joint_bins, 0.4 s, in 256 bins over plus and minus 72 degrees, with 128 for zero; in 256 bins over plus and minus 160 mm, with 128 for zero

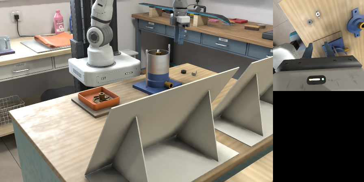R joints -33 10 110 0 61 -44, 431 243 187, 0 -1 -100, 98 -21 0, 38. Torso joints 483. Camera 1540 -668 532, -79 48 -39, 52 85 0

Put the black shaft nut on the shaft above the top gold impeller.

116 140 134 128 111 140 87 128
